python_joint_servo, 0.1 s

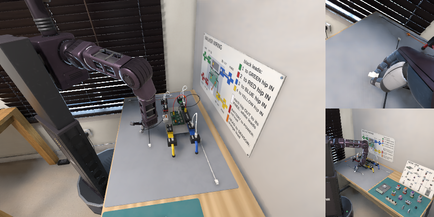R joints 21 90 -101 101 25 26 34, 162 -337 28, -17 24 -96, 78 63 1, 2, tips 14 29 104, 16 49 105, 6 38 52, -8 36 47, -18 34 43. Torso joints 712. Base. Camera -259 -829 646, 64 49 -60, 56 -82 -8
arm.servo_j([0.373, 1.566, -1.758, 1.765, 0.439, 0.450, 0.594])
arm.gripper.move(0.002)
arm.move_thumb(0.014, 0.029, 0.104)
arm.move_index(0.016, 0.049, 0.105)
arm.move_middle(0.006, 0.038, 0.052)
arm.move_ring(-0.008, 0.036, 0.047)
arm.move_little(-0.018, 0.034, 0.043)
torso.move(0.712)
base.move(0.000, 0.000, 0.000)

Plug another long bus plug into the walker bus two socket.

arm.servo_j([0.388, 1.655, -1.774, 1.890, 0.653, 0.440, 0.303])
arm.gripper.move(0.000)
arm.move_thumb(0.017, 0.049, 0.096)
arm.move_index(0.017, 0.031, 0.097)
arm.move_middle(0.006, 0.038, 0.053)
arm.move_ring(-0.008, 0.035, 0.048)
